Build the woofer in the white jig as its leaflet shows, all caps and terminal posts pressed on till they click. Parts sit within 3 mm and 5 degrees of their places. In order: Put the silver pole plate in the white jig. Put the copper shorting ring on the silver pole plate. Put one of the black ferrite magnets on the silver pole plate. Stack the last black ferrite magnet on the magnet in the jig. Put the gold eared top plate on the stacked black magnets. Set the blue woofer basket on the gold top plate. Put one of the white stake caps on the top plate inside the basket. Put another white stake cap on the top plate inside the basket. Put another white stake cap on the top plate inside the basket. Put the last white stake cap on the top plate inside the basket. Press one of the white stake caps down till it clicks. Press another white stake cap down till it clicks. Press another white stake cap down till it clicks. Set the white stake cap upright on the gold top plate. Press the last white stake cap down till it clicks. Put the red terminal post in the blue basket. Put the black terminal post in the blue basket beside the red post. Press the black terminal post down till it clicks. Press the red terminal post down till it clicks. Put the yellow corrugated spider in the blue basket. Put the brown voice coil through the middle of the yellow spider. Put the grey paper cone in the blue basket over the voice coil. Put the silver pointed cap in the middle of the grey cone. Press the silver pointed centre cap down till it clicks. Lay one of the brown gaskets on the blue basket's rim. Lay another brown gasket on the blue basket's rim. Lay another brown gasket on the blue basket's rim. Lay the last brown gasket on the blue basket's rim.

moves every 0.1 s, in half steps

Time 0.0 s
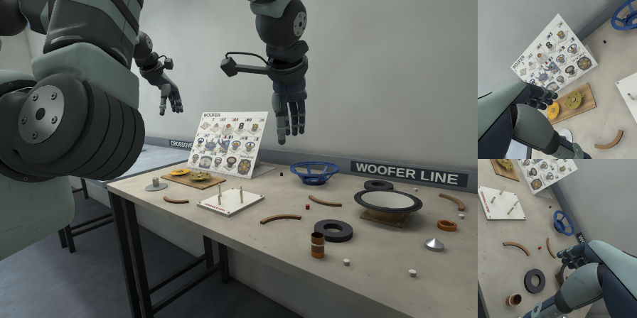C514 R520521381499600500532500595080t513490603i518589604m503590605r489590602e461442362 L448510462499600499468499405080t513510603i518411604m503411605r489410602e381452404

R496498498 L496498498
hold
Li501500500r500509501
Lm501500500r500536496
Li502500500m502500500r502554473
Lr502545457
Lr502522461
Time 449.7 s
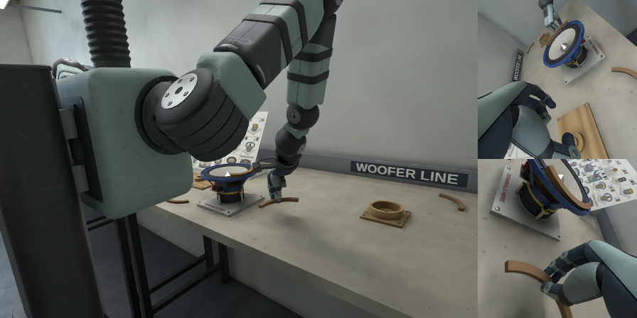C514 R519571431501600500483500599006t512529604i520547605m506548605r492534550e533459378 L436546510500600500408500539027t513488591i513434592m505463562r491466555e369476474

R462412533499486502500
R452416544500480500500
R444424551502478501500r500501499
R437434556502476501500
R433444561502474501500
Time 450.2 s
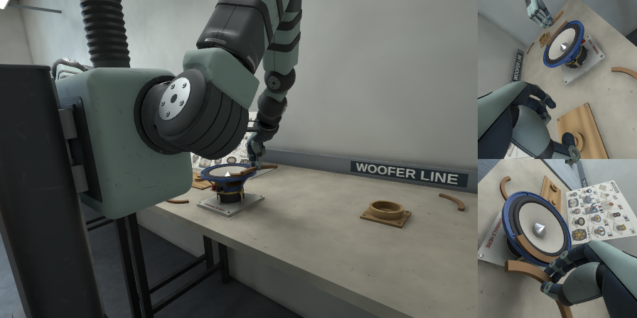C514 R506550443500600500466500594006t512529604i520547605m506548605r492535548e518447376 L436546510500600500408500539027t513488591i513434592m505463562r491466555e369476474

R429452564502472501500
R428462567502470501500t502509497r500501499
R425472568502470501500
R424484570502470501500
R424496570502470501500
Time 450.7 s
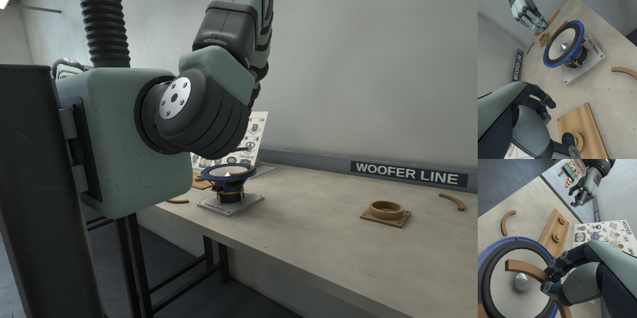C514 R487542461500600501443499582006t513529604i520547605m506547605r492536547e509449387 L436546510500600500408500539027t513488591i513434592m505463562r491466555e369476474

R428512567502470501500
R437526558500474500500
R452540544500480500500e496556558
R469546527502488501500e510554545
R486546511502494501500e514544531
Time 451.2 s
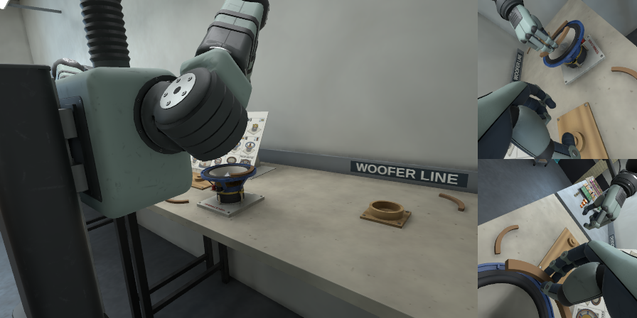C514 R472549475499600501427499568006t513529604i520547605m506547605r492536547e506462402 L436546510500600500408500539027t513488591i513434592m505463562r491466555e369476474

R495534502e510530520
hold
R499502497
hold
hold
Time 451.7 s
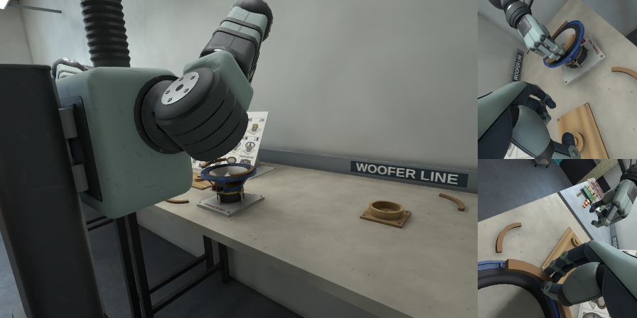C514 R471554476499600501426499568006t513529604i520547605m506547605r492536547e508465404 L436546510500600500408500539027t513488591i513434592m505463562r491466555e369476474

R501504498500504500500
R503508499500508500500
R503512499500508500500
R501510498500506500500e506512505
R501506498e509512504
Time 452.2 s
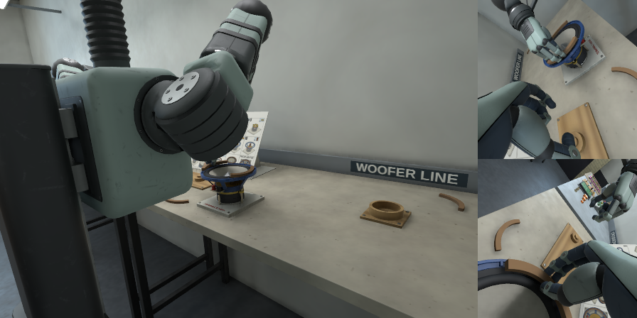C514 R471556476499600501430499571006t513529604i520547605m506547605r492536547e508466405 L436546510500600500408500539027t513488591i513434592m505463562r491466555e369476474

hold
hold
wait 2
R499500497
R499502497500498500500
R499504497
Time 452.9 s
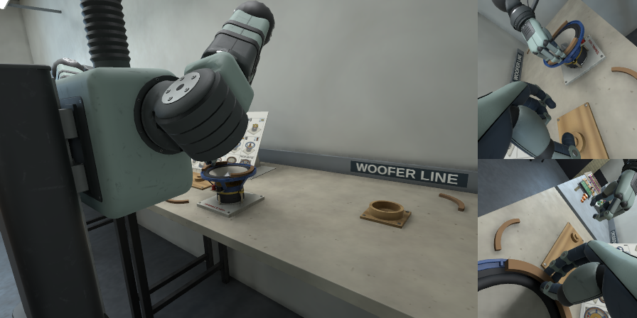C514 R471557476499600501430499571006t513529604i520547605m506547605r492536547e509467405 L436546510500600500408500539027t513488591i513434592m505463562r491466555e369476474

R499502497
hold
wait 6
Rt501505499i499497499m500498499
R499498497t500501500i500499500m500499500
Rt500499500i500501500m500501500
